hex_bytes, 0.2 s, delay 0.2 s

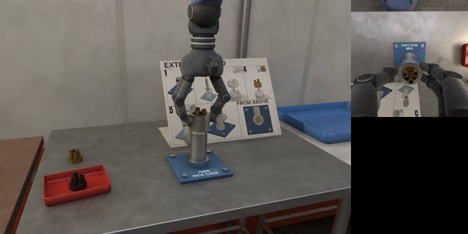R 67 244 716, 0 100 0, -98 0 -21, 45, tips 0 -35 176, 15 32 178, -15 33 178. Camera 401, 0 33 95, 100 -1 0

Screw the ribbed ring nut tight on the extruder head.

80B8048028027FFCACCC9800800800800800800800800800
